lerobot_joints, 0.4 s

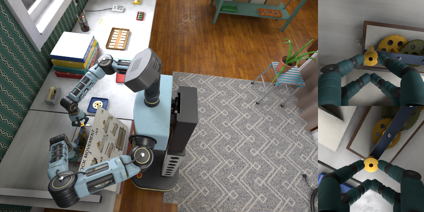R joints 83 18 -101 77 -95 75 -153, 535 -51 93, 0 0 -100, 83 56 0, 18, tips 19 -17 130, 19 17 131, -19 6 127, -19 -4 127. L joints 101 35 -126 97 95 -60 155, 503 166 93, 0 0 -100, 12 -99 0, 18, tips 19 17 131, 19 -18 131, -19 -7 127, -19 5 127. Torso joints 737. Base. Camera 59 430 1166, -1 -53 -85, -99 -9 7
{"right_j1.pos": 82.8, "right_j2.pos": 17.6, "right_j3.pos": -101.1, "right_j4.pos": 76.8, "right_j5.pos": -95.1, "right_j6.pos": 74.9, "right_j7.pos": -153.3, "right_grip.pos": 16, "right_thumb_x.pos": 19.0, "right_thumb_y.pos": -16.7, "right_thumb_z.pos": 130.1, "right_index_x.pos": 18.6, "right_index_y.pos": 17.3, "right_index_z.pos": 130.8, "right_middle_x.pos": -18.6, "right_middle_y.pos": 5.8, "right_middle_z.pos": 127.0, "right_ring_x.pos": -18.6, "right_ring_y.pos": -4.5, "right_ring_z.pos": 126.8, "left_j1.pos": 101.3, "left_j2.pos": 34.9, "left_j3.pos": -125.5, "left_j4.pos": 96.8, "left_j5.pos": 95.2, "left_j6.pos": -59.6, "left_j7.pos": 155.0, "left_grip.pos": 16, "left_thumb_x.pos": 18.9, "left_thumb_y.pos": 16.7, "left_thumb_z.pos": 130.9, "left_index_x.pos": 18.6, "left_index_y.pos": -17.8, "left_index_z.pos": 130.8, "left_middle_x.pos": -18.6, "left_middle_y.pos": -6.7, "left_middle_z.pos": 127.1, "left_ring_x.pos": -18.6, "left_ring_y.pos": 4.6, "left_ring_z.pos": 126.9, "t1.pos": 736.6, "forward.pos": 0.0, "left.pos": 0.0, "turn_left.pos": 0.0}

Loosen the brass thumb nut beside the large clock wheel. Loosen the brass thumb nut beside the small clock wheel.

{"right_j1.pos": 82.8, "right_j2.pos": 18.3, "right_j3.pos": -101.0, "right_j4.pos": 78.1, "right_j5.pos": -95.6, "right_j6.pos": 75.1, "right_j7.pos": -139.4, "right_grip.pos": 20, "right_thumb_x.pos": 19.0, "right_thumb_y.pos": -20.2, "right_thumb_z.pos": 130.3, "right_index_x.pos": 18.6, "right_index_y.pos": 20.5, "right_index_z.pos": 130.8, "right_middle_x.pos": -18.6, "right_middle_y.pos": 9.0, "right_middle_z.pos": 127.1, "right_ring_x.pos": -18.6, "right_ring_y.pos": -7.8, "right_ring_z.pos": 126.9, "left_j1.pos": 100.9, "left_j2.pos": 35.6, "left_j3.pos": -125.0, "left_j4.pos": 96.7, "left_j5.pos": 94.9, "left_j6.pos": -60.3, "left_j7.pos": 141.3, "left_grip.pos": 21, "left_thumb_x.pos": 18.9, "left_thumb_y.pos": 20.3, "left_thumb_z.pos": 131.0, "left_index_x.pos": 18.6, "left_index_y.pos": -21.2, "left_index_z.pos": 130.8, "left_middle_x.pos": -18.6, "left_middle_y.pos": -9.9, "left_middle_z.pos": 127.3, "left_ring_x.pos": -18.6, "left_ring_y.pos": 8.3, "left_ring_z.pos": 127.1, "t1.pos": 736.6, "forward.pos": 0.2, "left.pos": 0.0, "turn_left.pos": 0.0}
